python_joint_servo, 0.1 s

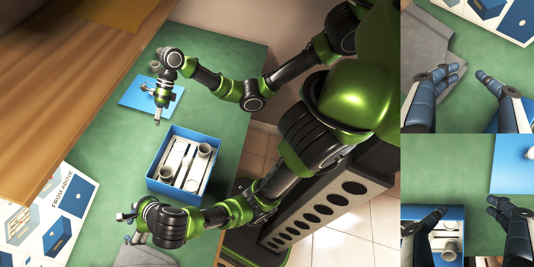R joints -27 29 93 37 -104 113, 560 89 147, 13 0 -99, 28 -96 3, 71, tips 0 -45 146, 12 44 147, -12 44 147. L joints 54 -1 130 47 -105 88, 398 498 141, 36 31 -88, 64 -77 -1, 30, tips 0 24 145, 12 -23 147, -12 -23 146. Torso joints 588. Base. Camera 183 618 934, 21 -54 -81, -88 -47 9
right.servo_j([-0.472, 0.515, 1.617, 0.654, -1.814, 1.974])
right.gripper.move(0.071)
right.move_thumb(0.000, -0.045, 0.146)
right.move_index(0.012, 0.044, 0.147)
right.move_middle(-0.012, 0.044, 0.147)
left.servo_j([0.939, -0.016, 2.264, 0.822, -1.840, 1.544])
left.gripper.move(0.030)
left.move_thumb(0.000, 0.024, 0.145)
left.move_index(0.012, -0.023, 0.147)
left.move_middle(-0.012, -0.023, 0.146)
torso.move(0.588)
base.move(0.000, 0.000, 0.000)

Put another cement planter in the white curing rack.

right.servo_j([-0.384, 0.523, 1.575, 0.583, -1.779, 1.959])
right.gripper.move(0.072)
left.gripper.move(0.029)
left.move_thumb(0.000, 0.023, 0.145)
left.move_middle(-0.012, -0.022, 0.146)
